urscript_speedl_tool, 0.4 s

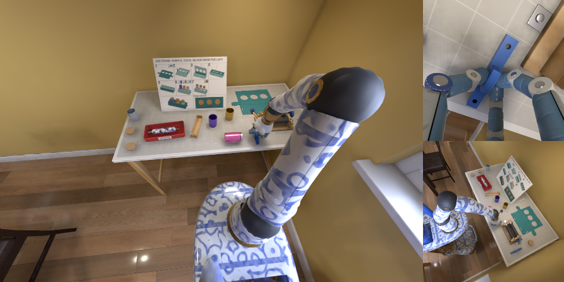R 254 621 483, -2 98 20, 100 0 8, 5, tips 0 -15 145, 5 7 143, -5 7 143. Base. Camera 644, 0 82 58, 100 0 0

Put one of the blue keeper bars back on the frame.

speedl(in_tool([0.008, 0.000, -0.036, 0.00, 0.00, 0.00]), a=5)
rq_move(205)
set_thumb([0.000, -0.001, 0.004])
set_index([-0.003, 0.000, -0.003])
set_middle([0.002, 0.001, 0.001])
set_base([0.000, 0.000, 0.000])
